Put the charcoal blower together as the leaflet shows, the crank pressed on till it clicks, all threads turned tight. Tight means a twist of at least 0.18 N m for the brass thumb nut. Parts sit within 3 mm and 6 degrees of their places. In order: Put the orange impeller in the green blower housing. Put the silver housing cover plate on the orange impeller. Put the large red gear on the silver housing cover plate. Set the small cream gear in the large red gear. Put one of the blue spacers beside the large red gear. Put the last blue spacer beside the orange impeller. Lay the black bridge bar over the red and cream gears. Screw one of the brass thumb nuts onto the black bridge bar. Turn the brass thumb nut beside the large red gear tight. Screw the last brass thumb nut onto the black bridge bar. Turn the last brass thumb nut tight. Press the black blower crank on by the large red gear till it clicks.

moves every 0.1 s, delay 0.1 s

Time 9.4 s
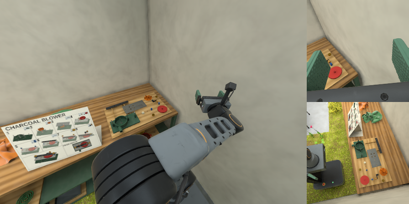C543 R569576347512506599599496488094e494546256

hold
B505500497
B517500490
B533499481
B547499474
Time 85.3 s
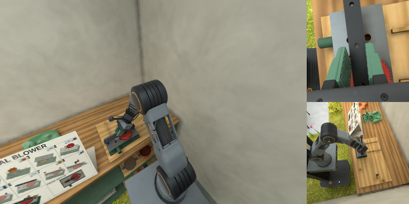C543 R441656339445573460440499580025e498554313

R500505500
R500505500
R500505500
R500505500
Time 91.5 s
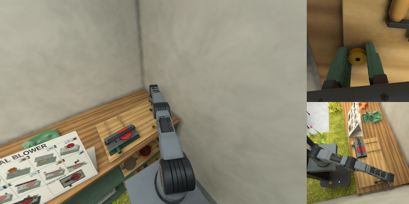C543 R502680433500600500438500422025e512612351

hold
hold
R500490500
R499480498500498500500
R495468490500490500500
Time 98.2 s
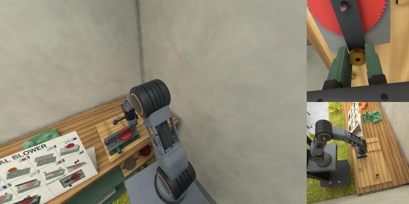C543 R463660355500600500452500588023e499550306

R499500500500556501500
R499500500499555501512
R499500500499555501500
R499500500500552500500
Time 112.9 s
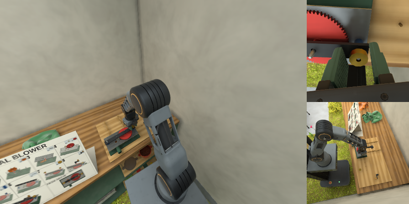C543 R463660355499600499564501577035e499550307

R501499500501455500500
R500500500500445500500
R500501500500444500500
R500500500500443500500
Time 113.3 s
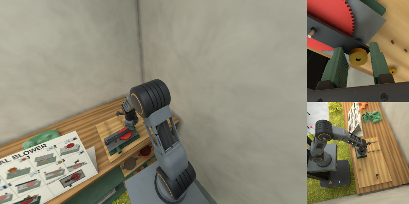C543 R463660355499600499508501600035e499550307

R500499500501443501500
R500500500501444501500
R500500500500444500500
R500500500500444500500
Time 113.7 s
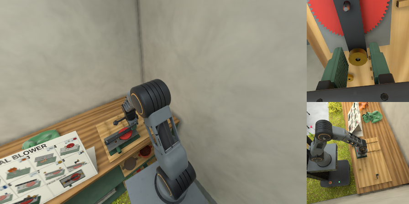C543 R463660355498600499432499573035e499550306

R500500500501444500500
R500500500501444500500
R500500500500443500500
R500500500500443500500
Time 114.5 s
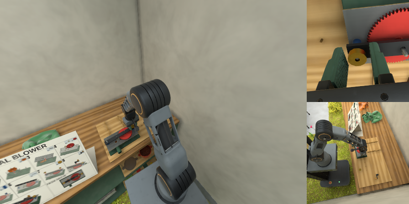C543 R463660355499600499432499427035e499550307

R500500500501444500500
R500500500501444500500
R500500500500444500500
R500500500500443500500
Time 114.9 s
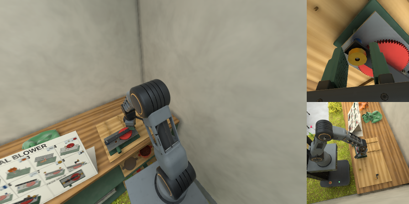C543 R463660355499600499507499400035e499550307

R500500500501443500500
R500500500501444500500
R500500500500444500500
R500500501500444500500
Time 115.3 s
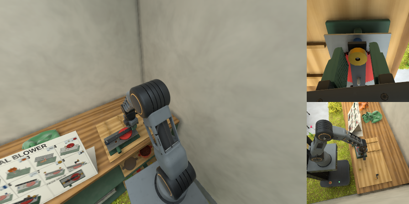C543 R463660355500600500578500437035e498550307

R501500500500444501465
R501499500501444501500
R500499500501447500500
R499500500500466500500
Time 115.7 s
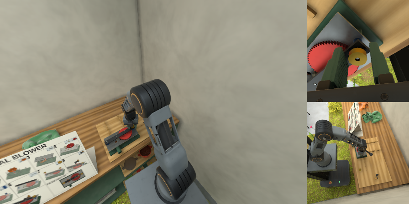C543 R463660355499600500599501514033e499550307

R500501500500487500500
hold
hold
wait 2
R500501500500523500500
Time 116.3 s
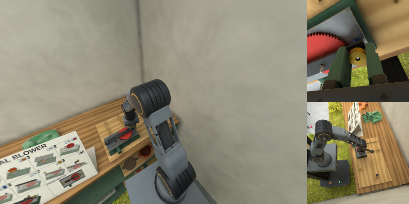C543 R463660355499600500594501534024e499550306

R500501500499546500500
R500501500499556500500
R500501500500557500500
R500501500500558500500
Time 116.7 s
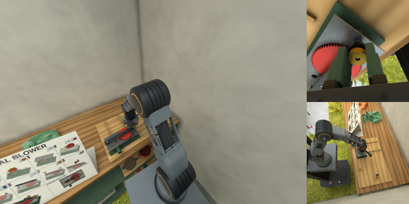C543 R463660355499600499599501483024e499550307

R500501500499557501500
R500501500499557501500
R500501500500557500500
R500501500500556500500
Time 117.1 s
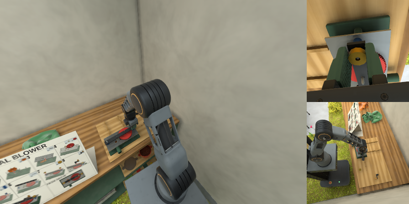C543 R463660355498600500554501416024e499550306

R500501500499556500500
R500501500499557500500
R500501500499557500500
R500501500500556501500
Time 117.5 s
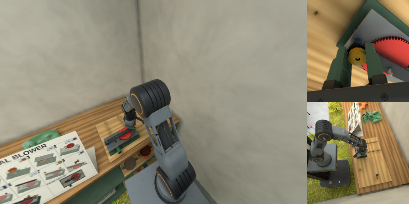C543 R463660355499600500475500403024e499550306

R500501500500556501500
R500501500499557501500
R500500500499557500500
R500500499499557500500
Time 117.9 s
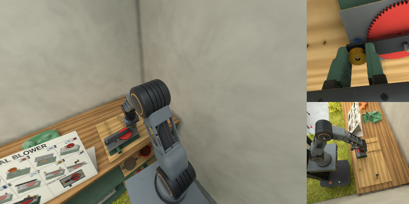C543 R463660356499600501412499453024e499550306

R500500499499556501500
R500500500500556501500
R500500500500556501500
R500500500500557501500
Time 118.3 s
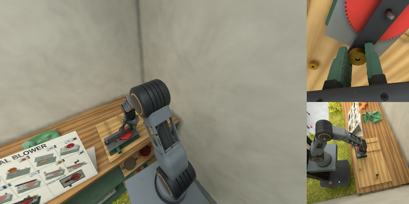C543 R463660355500600500405500532023e499550306

R500500500500556501500
R500500500500556501500
R500500500500557501500
R500500500500557501500
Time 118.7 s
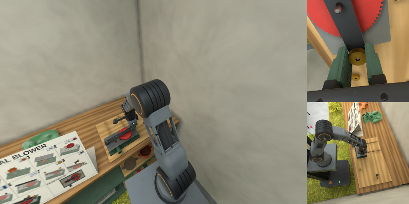C543 R463660355500600500459500591023e499550307

R500500500499556501512
R499500500499556501500
R499500500500553500500
R500500500500534500500
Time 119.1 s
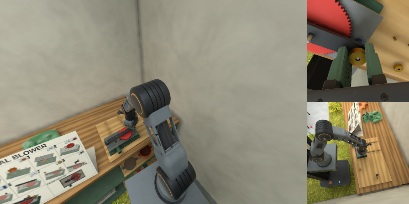C543 R463660355499600500539501592026e499550307

hold
hold
hold
R500500500500500500500
hold
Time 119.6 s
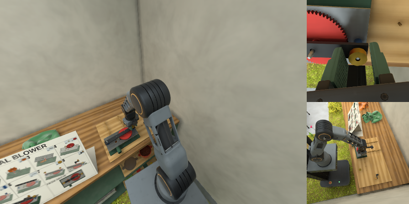C543 R463660355499600500565501576035e499550307

hold
R500500500500477500500
R500500500500454500500
R500500500500444500500
R500500500500444500500
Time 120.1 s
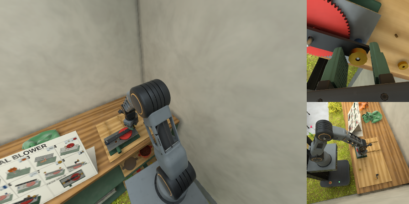C543 R463660355499600500528501596035e499550307

R500500500500444500500
R500500500501443500500
R500500500501443500500
R500500500500444500500
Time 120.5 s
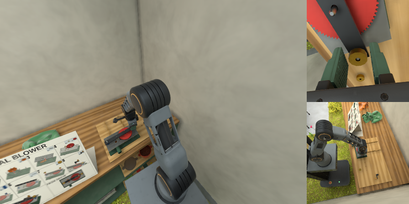C543 R463660355499600500449500586035e499550307

R500500500500444499500
R500500500500444500500
R500500500500444500500
R500500500501443500500
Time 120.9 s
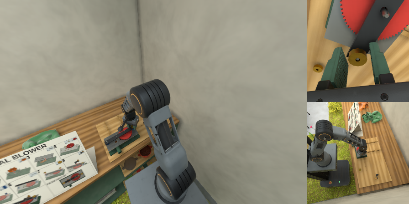C543 R463660355499600499402499521035e499550307

R500500500501443500500
R500500500500444500500
R500500500500444499500
R500500500500444500500
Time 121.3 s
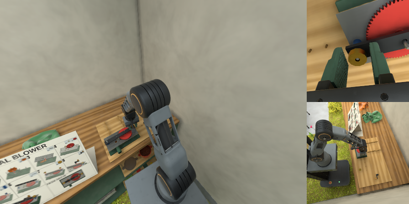C543 R463660355499600500418499443035e499550307

R500500500500444500500
R500500501501444500500
R500500500501443500500
R500500500500443500500
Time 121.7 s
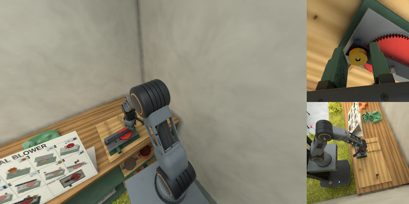C543 R463660355499600500486500401035e499550307

R500500500500444500500
R500500500501444500500
R500500500501444500500
R500499500501444499500
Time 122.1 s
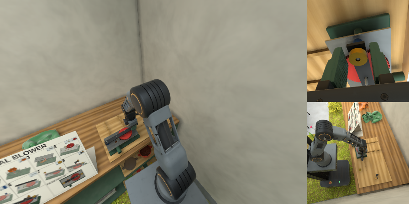C543 R463660355499600500564501423035e499550307

R500500500500444499500
R500500500500443500465
R500500500500443500500
R501500500500448500500
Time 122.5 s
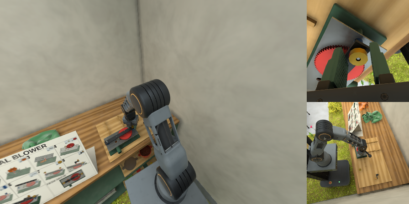C543 R463660355499600500600501494035e498550307

R500500500500467500500
R500500500500487500500
hold
hold
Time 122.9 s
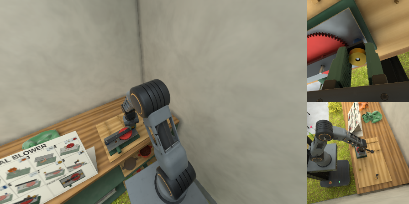C543 R463660355499600499594501534024e498550307

hold
hold
R500500500500523500500
R500500500500546500500
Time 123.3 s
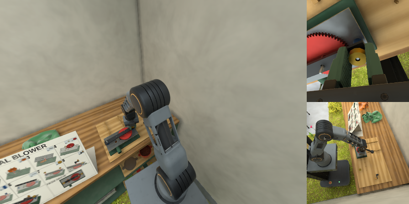C543 R463660355500600499595501531024e498550307

R500500500500556500500
R500500500500556500500
R500500500500556500500
R500500500500556500500
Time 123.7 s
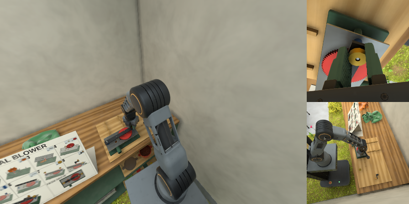C543 R463660355500600500588500453023e498550307

R500500500500556500500
R500500500500557500500
R500500500500557500500
R500500500500556500500
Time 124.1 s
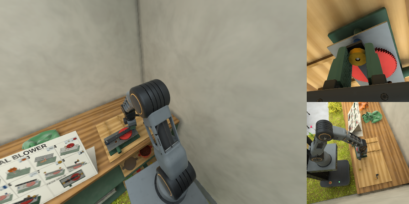C543 R463660355500600500525500403023e498550307

R500500500500556500500
R500500500500556500500
R500500500500556500500
R500500500500557500500
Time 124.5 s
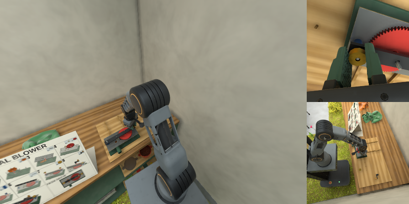C543 R463660355500600500447500415023e498550307

R500500500500557500500
R500500500500556500500
R500500500500556500500
R500500499500556500500
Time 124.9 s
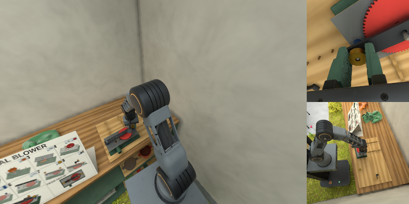C543 R463660355500600499402500481023e498550307

R500500499500557501500
R500500499500557501500
R500500500500557501500
R500500500500556500500
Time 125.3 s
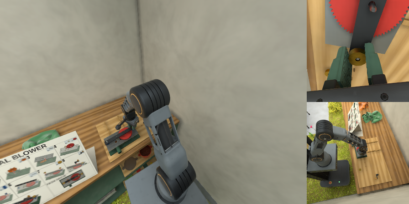C543 R463660355500600499419500559023e498550307

R500500500500557500500
R499500500500555501500
R500500500500488500500
hold
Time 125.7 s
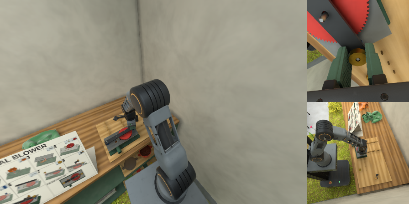C543 R463660355499600499478500597024e498550307

hold
hold
hold
R500500500500506500500
